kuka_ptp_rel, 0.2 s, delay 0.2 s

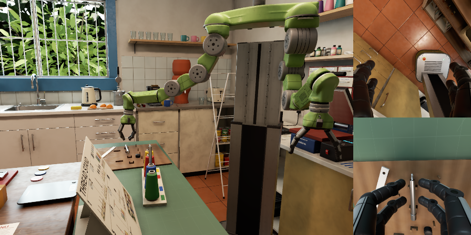R joints 82 29 20 34 157 95 -67, 181 -738 78, 10 -5 -99, -72 69 -11, 21, tips 18 -19 146, 18 19 146, -18 19 147, -18 -18 147. L joints 18 -39 64 89 64 -153 136, 358 286 208, 0 0 -100, 0 -100 0, 126, tips 18 74 147, 18 -74 147, -18 -74 147, -18 74 147. Torso joints 846. Base. Camera 1312 240 484, -86 -47 -18, -48 88 1

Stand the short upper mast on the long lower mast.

R: PTP_REL {A1 0.08, A2 0.25, A3 -0.21, A4 -0.23, A5 0.11, A6 -0.20, A7 -0.02}
R: GRIP(21.6)
L: PTP_REL {A1 -0.09, A2 -0.11, A3 0.05, A4 0.09, A5 -0.02, A6 0.00, A7 0.09}
